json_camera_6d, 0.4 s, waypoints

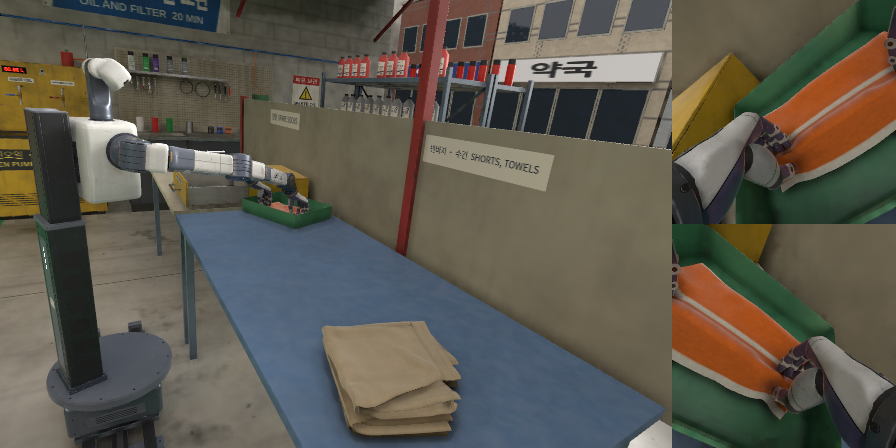R -198 -43 1889, -10 93 36, 59 -23 77, 24, tips 17 27 124, 22 66 127, 4 67 127, -14 70 123, -30 71 112. L -373 -98 2016, -1 95 30, -65 22 -72, 25, tips 16 -27 124, 21 -67 128, 3 -69 127, -14 -71 124, -30 -70 112. Base. Camera 580, 8 -95 -30
{"right": {"position": [-0.198, -0.043, 1.889], "rotation": [-0.801, -0.288, 0.525, 0.590, -0.232, 0.773], "gripper": 0.024, "thumb": [0.017, 0.027, 0.124], "index": [0.022, 0.066, 0.127], "middle": [0.004, 0.067, 0.127], "ring": [-0.014, 0.070, 0.123], "little": [-0.030, 0.071, 0.112]}, "left": {"position": [-0.373, -0.098, 2.016], "rotation": [0.756, 0.207, -0.621, -0.654, 0.217, -0.724], "gripper": 0.025, "thumb": [0.016, -0.027, 0.124], "index": [0.021, -0.067, 0.128], "middle": [0.003, -0.069, 0.127], "ring": [-0.014, -0.071, 0.124], "little": [-0.030, -0.070, 0.112]}, "base": [0.000, 0.000, 0.000]}

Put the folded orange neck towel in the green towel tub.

{"right": {"position": [-0.198, -0.042, 1.890], "rotation": [-0.801, -0.288, 0.524, 0.590, -0.232, 0.774], "gripper": 0.062, "thumb": [0.015, 0.008, 0.124], "index": [0.020, 0.084, 0.125], "middle": [0.004, 0.084, 0.125], "ring": [-0.013, 0.084, 0.121], "little": [-0.028, 0.085, 0.110]}, "left": {"position": [-0.373, -0.097, 2.016], "rotation": [0.756, 0.207, -0.622, -0.655, 0.216, -0.724], "gripper": 0.063, "thumb": [0.015, -0.010, 0.124], "index": [0.021, -0.084, 0.125], "middle": [0.005, -0.090, 0.123], "ring": [-0.013, -0.084, 0.121], "little": [-0.028, -0.086, 0.110]}, "base": [0.000, 0.000, 0.000]}
